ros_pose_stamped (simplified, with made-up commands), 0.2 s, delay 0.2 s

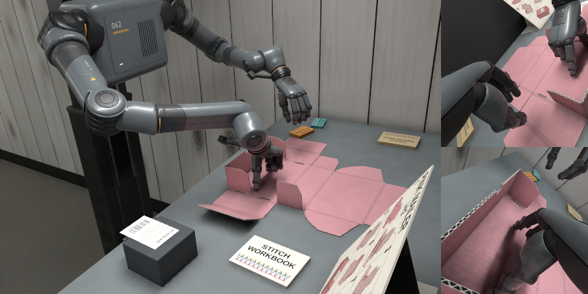R 546 32 19, 0 1 -100, -4 100 1, 70, tips 16 -13 122, 29 105 124, 6 44 75, -13 40 67. L 529 242 123, 16 -8 -99, -88 45 -17, 29, tips 17 -24 124, 26 -69 125, 6 -69 125, -15 -70 121. Base. Camera 1089 -874 627, -55 72 -43, 81 58 -8
right_pose: {position: {x: 0.5464, y: 0.0322, z: 0.0191}, orientation: {x: -0.021, y: 1.000, z: 0.006, w: 0.000}}
right_gripper: {position: 0.0704}
right_thumb: {thumb_x: 0.0164, thumb_y: -0.0126, thumb_z: 0.1219}
right_index: {index_x: 0.0289, index_y: 0.1046, index_z: 0.1240}
right_middle: {middle_x: 0.0056, middle_y: 0.0439, middle_z: 0.0748}
right_ring: {ring_x: -0.0131, ring_y: 0.0402, ring_z: 0.0666}
left_pose: {position: {x: 0.5288, y: 0.2421, z: 0.1229}, orientation: {x: -0.520, y: 0.850, z: -0.073, w: 0.047}}
left_gripper: {position: 0.0286}
left_thumb: {thumb_x: 0.0170, thumb_y: -0.0242, thumb_z: 0.1238}
left_index: {index_x: 0.0255, index_y: -0.0691, index_z: 0.1245}
left_middle: {middle_x: 0.0056, middle_y: -0.0694, middle_z: 0.1247}
left_ring: {ring_x: -0.0146, ring_y: -0.0700, ring_z: 0.1214}
base: {forward: 0.0000, left: 0.0000, turn_left: 0.000}

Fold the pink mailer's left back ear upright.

right_pose: {position: {x: 0.5465, y: 0.0315, z: 0.0083}, orientation: {x: -0.021, y: 1.000, z: 0.006, w: 0.000}}
right_gripper: {position: 0.0705}
right_thumb: {thumb_x: 0.0166, thumb_y: -0.0127, thumb_z: 0.1218}
right_index: {index_x: 0.0287, index_y: 0.1054, index_z: 0.1237}
right_middle: {middle_x: 0.0056, middle_y: 0.0439, middle_z: 0.0749}
right_ring: {ring_x: -0.0132, ring_y: 0.0402, ring_z: 0.0667}
left_pose: {position: {x: 0.5288, y: 0.2420, z: 0.1229}, orientation: {x: -0.520, y: 0.850, z: -0.073, w: 0.047}}
left_thumb: {thumb_x: 0.0169, thumb_y: -0.0247, thumb_z: 0.1238}
left_index: {index_x: 0.0258, index_y: -0.0692, index_z: 0.1252}
left_middle: {middle_x: 0.0056, middle_y: -0.0690, middle_z: 0.1249}
left_ring: {ring_x: -0.0149, ring_y: -0.0700, ring_z: 0.1214}
